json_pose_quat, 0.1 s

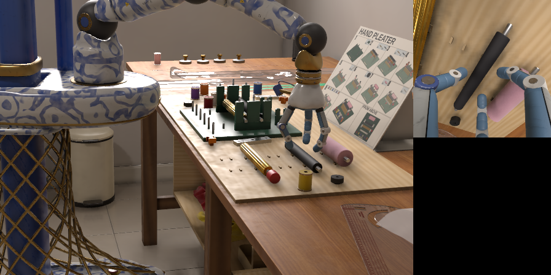R 595 -327 851, 0 0 -100, 97 23 0, 56, tips 0 -36 146, 31 18 147, -31 18 147. Base. Camera 325 -1908 1338, 2 96 -29, 100 -2 2
{"arm": {"position": [0.595, -0.327, 0.851], "rotation": [0.001, -0.620, -0.785, -0.001], "gripper": 0.056, "thumb": [0.000, -0.036, 0.146], "index": [0.031, 0.018, 0.147], "middle": [-0.031, 0.018, 0.147]}, "base": [0.000, 0.000, 0.000]}

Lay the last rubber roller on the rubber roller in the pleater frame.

{"arm": {"position": [0.596, -0.334, 0.834], "rotation": [0.000, -0.620, -0.784, -0.001], "thumb": [0.000, -0.036, 0.147]}}
